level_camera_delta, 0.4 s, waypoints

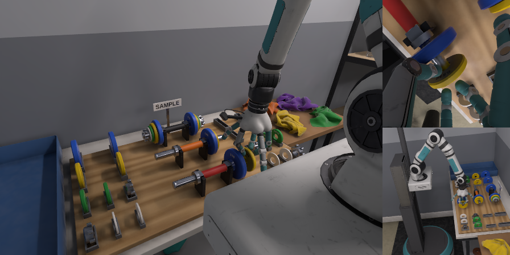R 200 437 608, -3 100 -1, 88 3 47, 32, tips 0 -24 145, 99 -32 140, 14 19 146, -14 19 146, -101 -33 139. Base. Camera 561, 1 50 87, 100 -1 0

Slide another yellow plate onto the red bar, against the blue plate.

R500500500500500500518t500490502i514495490m505507501r496506501l488496490 B500500500
